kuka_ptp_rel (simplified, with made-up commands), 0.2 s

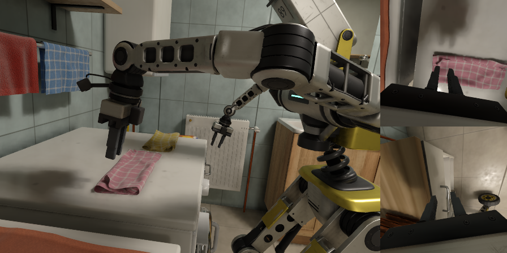R joints 49 113 -95 100 -73 29 68, 222 -592 741, 27 -3 -96, -96 1 -27, 33. L joints 107 22 -111 59 -73 76 22, 611 168 937, 17 -4 -98, -19 -98 0, 20. Torso joints 327. Base. Camera 488 687 1120, -8 -97 -22, -99 7 8

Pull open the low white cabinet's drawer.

R: PTP_REL {A1 -2.06, A2 -0.47, A3 -6.46, A4 4.21, A5 -3.09, A6 -16.39, A7 4.93}
L: PTP_REL {A1 -0.02, A2 -0.03, A3 0.00, A4 -0.06, A5 0.00, A6 0.01, A7 -0.02}
